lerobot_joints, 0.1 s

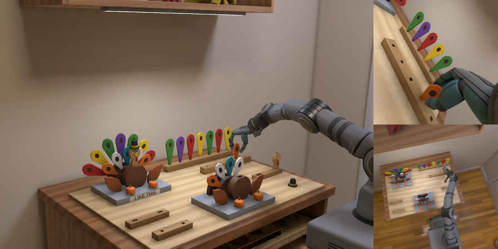R joints -1 66 -40 49 81 43 -73, 721 -122 961, 21 -6 -98, 94 28 18, 23, tips 12 22 104, 17 58 106, 4 57 106. Torso joints 580. Base. Camera -438 1145 1464, 74 -63 -23, -65 -76 2
{"j1.pos": -0.6, "j2.pos": 66.2, "j3.pos": -40.2, "j4.pos": 49.2, "j5.pos": 81.5, "j6.pos": 43.1, "j7.pos": -72.6, "grip.pos": 28, "thumb_x.pos": 12.4, "thumb_y.pos": 22.1, "thumb_z.pos": 104.1, "index_x.pos": 17.3, "index_y.pos": 57.7, "index_z.pos": 105.5, "middle_x.pos": 3.8, "middle_y.pos": 57.2, "middle_z.pos": 105.6, "t1.pos": 580.3, "forward.pos": 0.0, "left.pos": 0.0, "turn_left.pos": 0.0}

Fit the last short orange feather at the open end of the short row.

{"j1.pos": -0.6, "j2.pos": 66.3, "j3.pos": -40.3, "j4.pos": 49.0, "j5.pos": 81.4, "j6.pos": 43.1, "j7.pos": -72.4, "grip.pos": 24, "thumb_x.pos": 12.4, "thumb_y.pos": 26.0, "thumb_z.pos": 104.1, "index_x.pos": 17.9, "index_y.pos": 55.1, "index_z.pos": 105.5, "middle_x.pos": 3.3, "middle_y.pos": 54.2, "middle_z.pos": 105.6, "t1.pos": 580.3, "forward.pos": 0.0, "left.pos": 0.1, "turn_left.pos": 0.0}
